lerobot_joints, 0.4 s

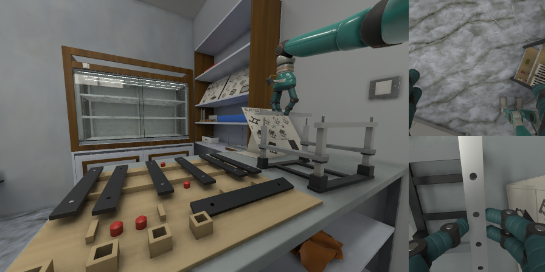R joints 92 109 -69 55 100 -103 -3, 350 -712 226, 0 -2 -100, 90 -43 1, 15, tips 0 -16 145, 12 16 146, -12 16 146. L joints 147 22 105 74 67 94 -155, 510 464 355, 26 0 -97, -1 -100 0, 126, tips 0 75 145, 12 -74 147, -12 -74 147. Torso joints 442. Base. Head -46 6. Camera 169 -66 186, 69 -71 -10, -72 -70 0
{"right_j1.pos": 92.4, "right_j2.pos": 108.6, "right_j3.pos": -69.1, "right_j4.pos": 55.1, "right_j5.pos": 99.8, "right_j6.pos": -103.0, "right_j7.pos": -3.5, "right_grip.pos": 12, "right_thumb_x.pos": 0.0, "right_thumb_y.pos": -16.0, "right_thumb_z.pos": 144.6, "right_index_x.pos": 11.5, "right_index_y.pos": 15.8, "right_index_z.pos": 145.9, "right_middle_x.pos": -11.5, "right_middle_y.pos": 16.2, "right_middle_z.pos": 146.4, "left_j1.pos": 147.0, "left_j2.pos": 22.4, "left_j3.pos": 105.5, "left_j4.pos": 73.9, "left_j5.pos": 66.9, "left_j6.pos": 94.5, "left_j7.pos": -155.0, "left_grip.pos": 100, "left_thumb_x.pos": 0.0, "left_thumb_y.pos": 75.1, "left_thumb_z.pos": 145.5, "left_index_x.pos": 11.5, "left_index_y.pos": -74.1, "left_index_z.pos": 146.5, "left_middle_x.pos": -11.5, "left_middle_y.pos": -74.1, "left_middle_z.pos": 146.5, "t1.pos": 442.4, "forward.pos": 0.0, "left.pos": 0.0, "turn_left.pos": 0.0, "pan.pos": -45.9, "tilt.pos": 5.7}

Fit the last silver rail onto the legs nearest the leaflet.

{"right_j1.pos": 91.3, "right_j2.pos": 109.5, "right_j3.pos": -69.8, "right_j4.pos": 57.4, "right_j5.pos": 100.4, "right_j6.pos": -101.0, "right_j7.pos": -2.2, "right_grip.pos": 0, "right_thumb_x.pos": 0.0, "right_thumb_y.pos": -2.6, "right_thumb_z.pos": 139.0, "right_index_x.pos": 11.5, "right_index_y.pos": 5.1, "right_index_z.pos": 142.1, "right_middle_x.pos": -11.5, "right_middle_y.pos": 5.7, "right_middle_z.pos": 142.6, "left_j1.pos": 147.0, "left_j2.pos": 22.4, "left_j3.pos": 105.5, "left_j4.pos": 73.9, "left_j5.pos": 66.9, "left_j6.pos": 94.5, "left_j7.pos": -155.0, "left_grip.pos": 100, "left_thumb_x.pos": 0.0, "left_thumb_y.pos": 75.1, "left_thumb_z.pos": 145.4, "left_index_x.pos": 11.5, "left_index_y.pos": -74.1, "left_index_z.pos": 146.5, "left_middle_x.pos": -11.5, "left_middle_y.pos": -74.1, "left_middle_z.pos": 146.5, "t1.pos": 442.4, "forward.pos": 0.0, "left.pos": -0.1, "turn_left.pos": 0.0, "pan.pos": -45.9, "tilt.pos": 5.9}
